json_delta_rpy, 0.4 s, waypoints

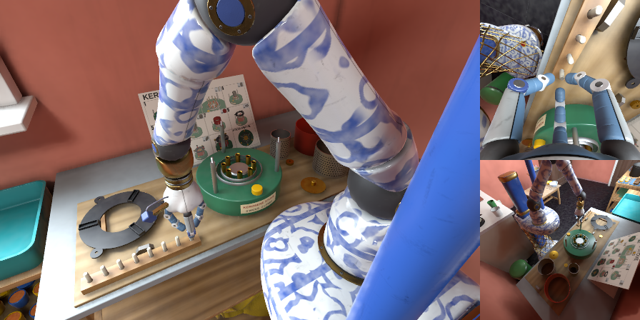R 335 268 859, -1 1 -100, 99 -12 -1, 21, tips 0 -19 147, 16 9 146, -16 9 146. Base. Camera -107 336 1366, 73 -36 -58, -46 -89 -3

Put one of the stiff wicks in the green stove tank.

{"arm": {"position": {"x": 4.1, "y": 1.4, "z": -22.2}, "rotation": {"roll": 0.0, "pitch": 0.0, "yaw": -0.1}, "grip": 0.08, "thumb": {"thumb_x": 0.0, "thumb_y": 5.0, "thumb_z": 0.0}, "index": {"index_x": -4.0, "index_y": -3.0, "index_z": 0.0}, "middle": {"middle_x": 4.0, "middle_y": -2.0, "middle_z": 0.0}}, "base": {"forward": 0.0, "left": 0.1, "turn_left": 0.0}}
